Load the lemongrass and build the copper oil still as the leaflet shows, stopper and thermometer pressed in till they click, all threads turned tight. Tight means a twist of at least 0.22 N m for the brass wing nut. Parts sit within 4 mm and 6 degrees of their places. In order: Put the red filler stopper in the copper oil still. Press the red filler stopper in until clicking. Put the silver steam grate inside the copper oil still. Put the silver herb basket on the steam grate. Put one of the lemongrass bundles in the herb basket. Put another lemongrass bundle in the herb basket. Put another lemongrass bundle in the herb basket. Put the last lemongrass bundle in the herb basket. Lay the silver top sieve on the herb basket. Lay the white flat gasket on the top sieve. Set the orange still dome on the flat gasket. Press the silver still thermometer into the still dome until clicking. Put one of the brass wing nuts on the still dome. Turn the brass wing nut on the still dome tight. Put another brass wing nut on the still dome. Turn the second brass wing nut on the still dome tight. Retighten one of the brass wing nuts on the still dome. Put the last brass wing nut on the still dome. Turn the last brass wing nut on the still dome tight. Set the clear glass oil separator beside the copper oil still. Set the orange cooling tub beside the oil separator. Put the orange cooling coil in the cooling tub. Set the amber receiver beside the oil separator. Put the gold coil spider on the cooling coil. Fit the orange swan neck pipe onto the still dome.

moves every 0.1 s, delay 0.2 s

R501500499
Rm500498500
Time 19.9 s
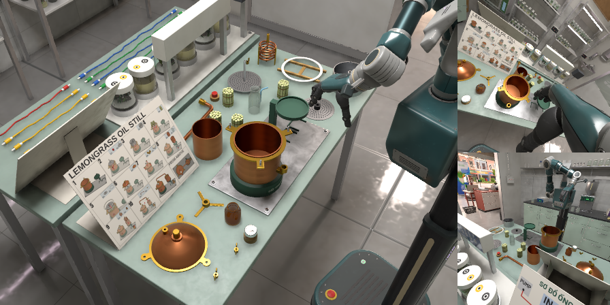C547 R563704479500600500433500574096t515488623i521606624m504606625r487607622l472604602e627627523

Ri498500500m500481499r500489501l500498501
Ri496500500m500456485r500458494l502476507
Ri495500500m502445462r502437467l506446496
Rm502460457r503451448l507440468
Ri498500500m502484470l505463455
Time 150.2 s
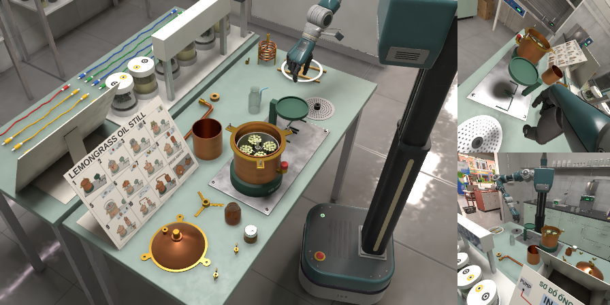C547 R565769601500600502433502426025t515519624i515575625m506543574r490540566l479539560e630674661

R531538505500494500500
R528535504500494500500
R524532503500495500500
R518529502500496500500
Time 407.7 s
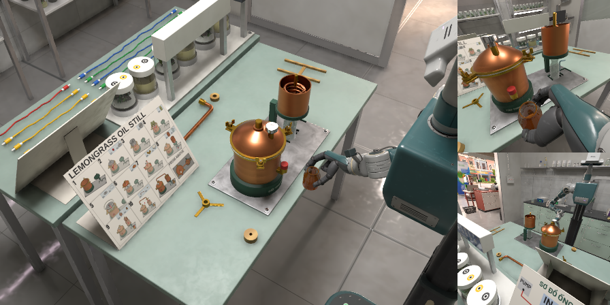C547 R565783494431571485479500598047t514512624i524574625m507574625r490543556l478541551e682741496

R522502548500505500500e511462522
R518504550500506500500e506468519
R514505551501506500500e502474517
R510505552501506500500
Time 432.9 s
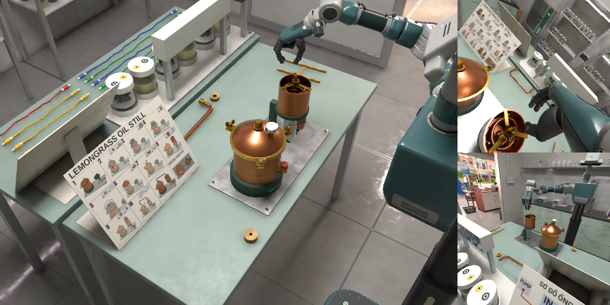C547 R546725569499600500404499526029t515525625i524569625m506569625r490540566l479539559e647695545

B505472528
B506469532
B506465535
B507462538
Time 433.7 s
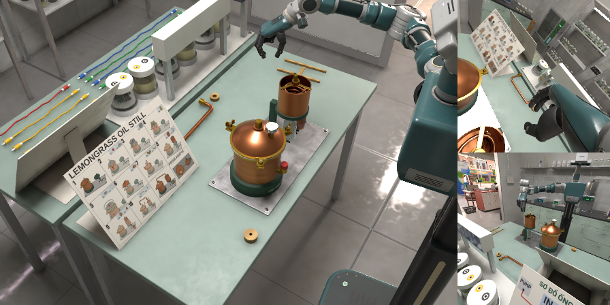C547 R529725578499600499400499507029t515525625i524569625m506569625r490540566l479539559e633695574

B509451549
B510450551
B510449551
B510449551
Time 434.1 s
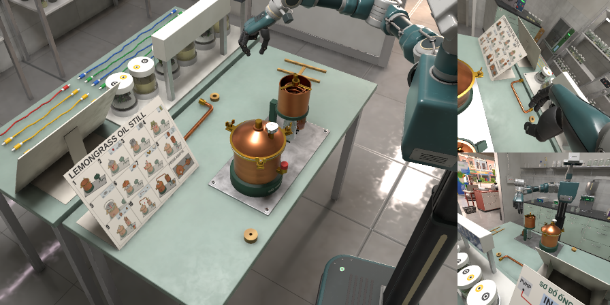C547 R517725582499600499400499494029t515525625i524569625m506569625r490540566l479539559e623695589

B510450551
B510450550
B509451549
B509453548
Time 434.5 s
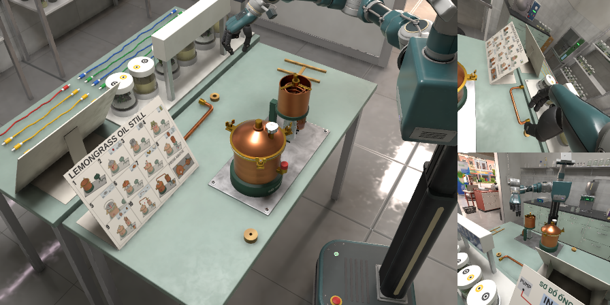C547 R502725584499600499402499479029t515525625i524569625m506569625r490540566l479539559e605695607

B509455546
B508456544
B507458541
B507462539
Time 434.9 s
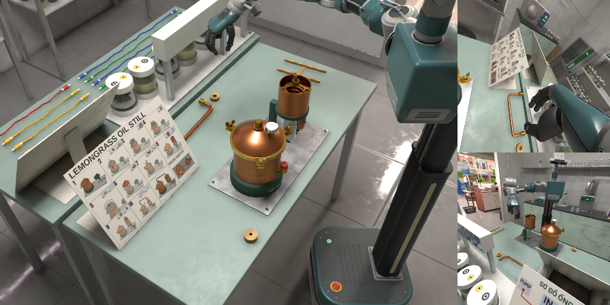C547 R488725584499600499406499465029t515525625i524569625m506569625r490540566l479539559e587695622

B506465535
B506469532
B505472528
B504476524
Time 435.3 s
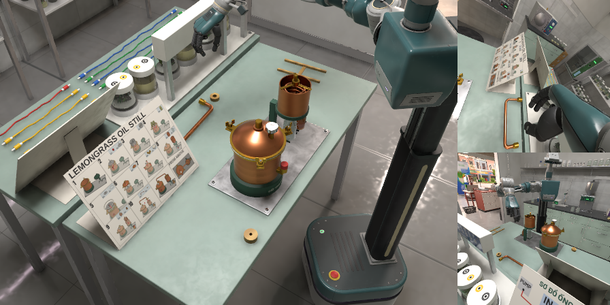C547 R478725583500600499411499455029t515525625i524569625m506569625r490540566l479539559e571695632

B503480520
B502485516
B501489511
B501493506
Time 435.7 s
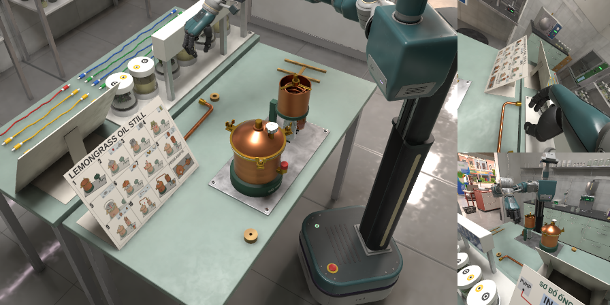C547 R471725582500600499414499449029t515525625i524569625m506569625r490540566l479539559e560695638

hold
hold
hold
R502506499500503500500
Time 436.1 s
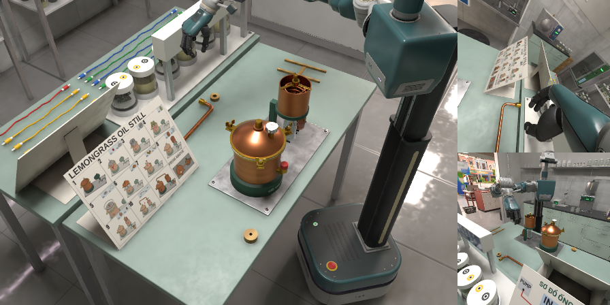C547 R469725582500600499415499448029t515525625i524569625m506569625r490540566l479539559e557695639

R501513500500507500500
R501519500501509500500
R501523499501511500500
R500531498501514501500
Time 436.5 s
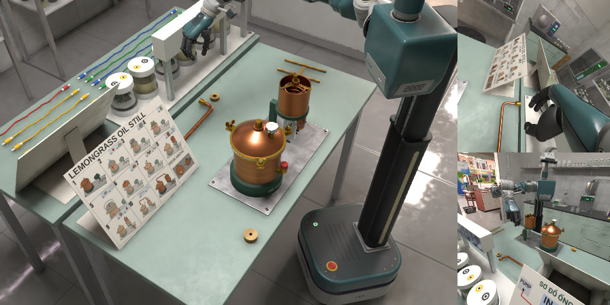C547 R469730582500600499411499455029t515525625i524569625m506569625r490540566l479539559e557696639

R499538498501517501500
R499541498500519500500
R499542498500520500500
R499542498501520501500
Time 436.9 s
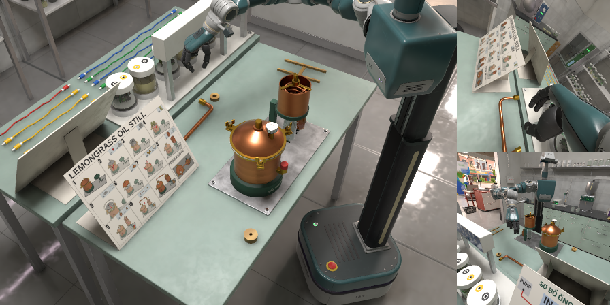C547 R469745581500600500403500477029t515525625i524569625m506569625r490540566l479539559e558701638

R499542499501519501500
R499542499501519500500e493517488
R499542499501519500500
R498542498501519501500
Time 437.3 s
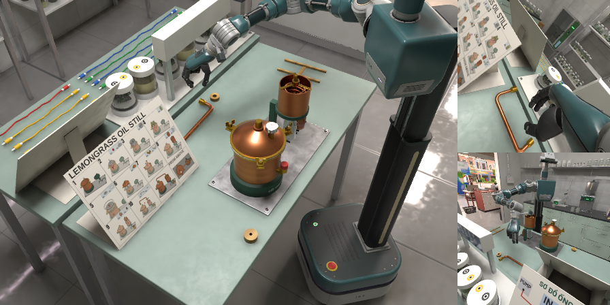C547 R468763581500600501400500506029t515525625i524569625m506569625r490540566l479539559e555709634

R498543498500520500500
R497542499500520500500
R497542499501519501500
R498541499501516501500
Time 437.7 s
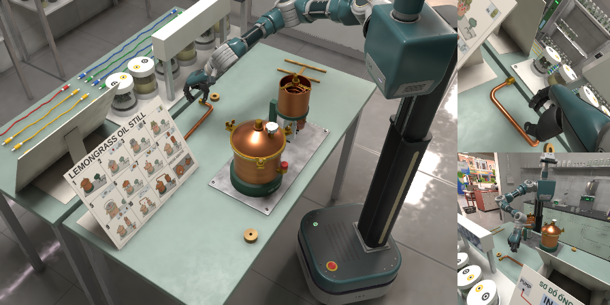C547 R466782581500600501406500534029t515525625i524569625m506569625r490540566l479539559e552719626

R498537499500513500500e494517478
R499528499500509500500
R500519499
R502510500
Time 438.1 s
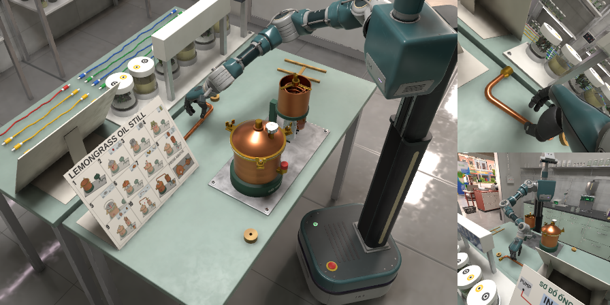C547 R464797581500600501415499552029t515525625i524569625m506569625r490540566l479539559e550726617

hold
R501499499
hold
R501499499
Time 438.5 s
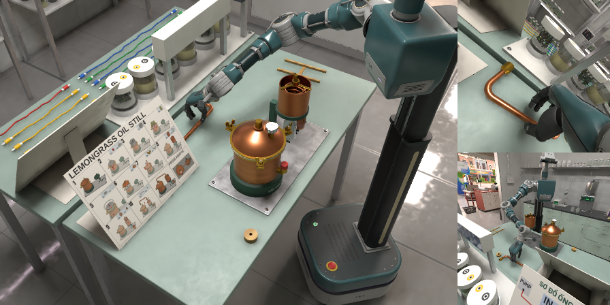C547 R465800581500600501415499552029t515525625i524569625m506569625r490540566l479539559e550728616

hold
hold
hold
R498505495
R495512492
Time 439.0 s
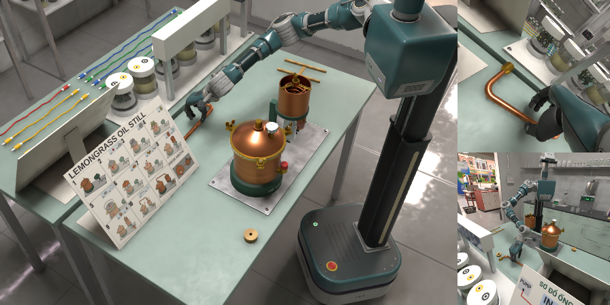C547 R465800581500600502415499552029t515525625i524569625m506569625r490540566l479539559e550728616

R496515492
R499515496
R501512499
R501509500
